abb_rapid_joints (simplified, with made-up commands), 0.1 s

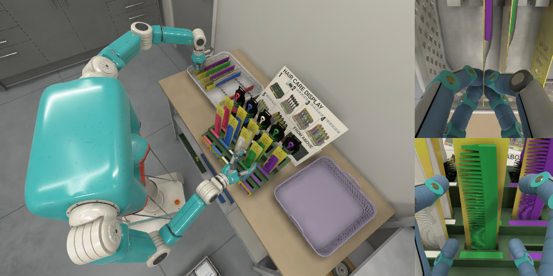R joints 11 12 -24 111 4 -33 146, 535 -99 171, 89 43 -14, 22 -69 -69, 83, tips 0 -49 123, 49 0 123, 0 47 123, -48 0 123. L joints 46 70 -55 62 -93 76 -26, 476 580 71, 0 0 -100, 91 -42 0, 0, tips 0 6 122, 6 0 122, 0 -6 122, -6 0 123. Torso joints 509. Base. Camera 276 -353 981, 14 44 -89, 97 -23 4
T_ROB_R: MoveAbsJ [11.0,11.6,-23.9,110.8,3.9,-33.3,145.9], v10, fine, tool0;
T_ROB_R: g_MoveTo 82.8;
T_ROB_R: Set_thumb [0.0,-49.2,122.7];
T_ROB_R: Set_index [49.1,0.0,122.8];
T_ROB_R: Set_middle [0.0,47.1,122.6];
T_ROB_R: Set_ring [-47.6,0.0,122.9];
T_ROB_L: MoveAbsJ [46.1,70.4,-54.6,61.6,-93.4,75.9,-26.0], v10, fine, tool0;
T_ROB_L: g_MoveTo 0.0;
T_ROB_L: Set_thumb [0.0,5.9,122.1];
T_ROB_L: Set_index [6.4,0.0,122.0];
T_ROB_L: Set_middle [0.0,-6.4,122.1];
T_ROB_L: Set_ring [-5.8,0.0,122.6];
Set_torso [509.1];
Set_base [0.0,0.0,0.0];

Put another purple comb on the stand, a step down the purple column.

T_ROB_R: MoveAbsJ [13.3,18.5,-26.1,120.8,5.9,-44.3,144.6], v400, fine, tool0;
T_ROB_R: g_MoveTo 88.5;
T_ROB_R: Set_thumb [0.0,-51.2,122.8];
T_ROB_R: Set_index [50.9,0.0,122.9];
T_ROB_R: Set_middle [0.0,50.9,122.6];
T_ROB_R: Set_ring [-51.2,0.0,122.9];
T_ROB_L: MoveAbsJ [48.5,74.0,-53.7,65.5,-92.1,80.1,-24.4], v300, fine, tool0;
T_ROB_L: Set_thumb [0.0,-12.5,108.2];
T_ROB_L: Set_index [-20.4,0.0,100.1];
T_ROB_L: Set_middle [0.0,20.5,100.2];
T_ROB_L: Set_ring [22.6,0.0,98.6];
Set_base [-0.1,0.0,0.0];
